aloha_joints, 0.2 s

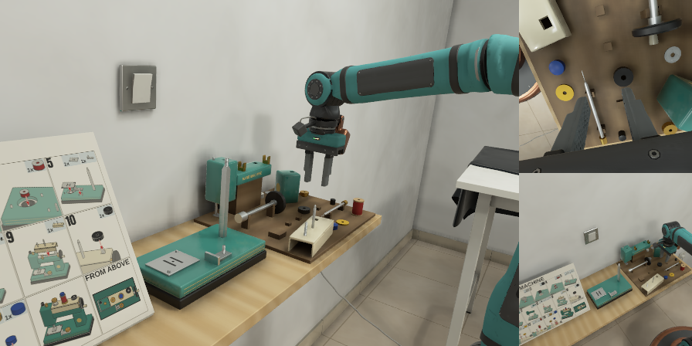R joints 8 -11 114 1 77 76, 535 -63 110, 0 1 -100, 100 10 0, 38. Base. Camera -19 846 405, 61 -75 -27, -76 -65 7
[0.137, -0.190, 1.984, 0.009, 1.348, 1.332, 0.34, 0.000, 0.000, 0.000]

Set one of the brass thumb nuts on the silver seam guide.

[0.240, -0.108, 1.928, 0.000, 1.319, 1.231, 0.34, 0.000, 0.000, 0.000]
